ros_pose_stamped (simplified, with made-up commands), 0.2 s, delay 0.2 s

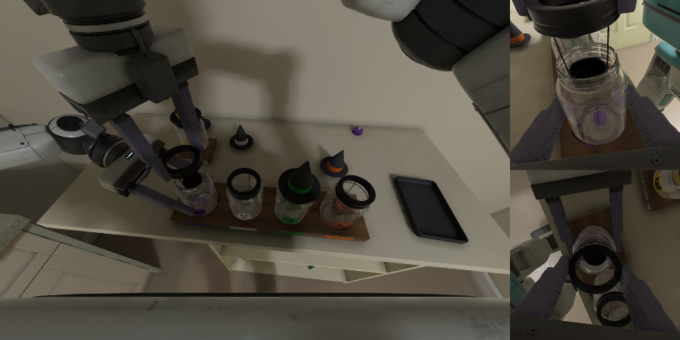R 341 127 1091, 0 0 -100, 83 -55 1, 65. L 340 128 970, -25 -86 -45, -96 27 0, 75. Base. Head 0 52. Camera 145 0 1308, 61 0 -79, 0 -100 0
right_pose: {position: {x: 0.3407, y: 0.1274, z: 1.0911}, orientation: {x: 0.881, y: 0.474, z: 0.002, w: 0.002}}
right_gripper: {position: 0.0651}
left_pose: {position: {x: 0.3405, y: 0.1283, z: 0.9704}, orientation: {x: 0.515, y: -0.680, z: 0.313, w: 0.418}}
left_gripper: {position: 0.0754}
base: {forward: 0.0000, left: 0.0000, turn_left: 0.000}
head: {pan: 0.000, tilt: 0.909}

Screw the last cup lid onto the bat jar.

right_pose: {position: {x: 0.3401, y: 0.1273, z: 1.0431}, orientation: {x: 0.883, y: 0.470, z: 0.002, w: 0.002}}
right_gripper: {position: 0.0609}
left_pose: {position: {x: 0.3402, y: 0.1280, z: 0.9705}, orientation: {x: 0.514, y: -0.680, z: 0.314, w: 0.418}}
left_gripper: {position: 0.0655}
base: {forward: 0.0000, left: -0.0001, turn_left: 0.000}
head: {pan: -0.002, tilt: 0.907}
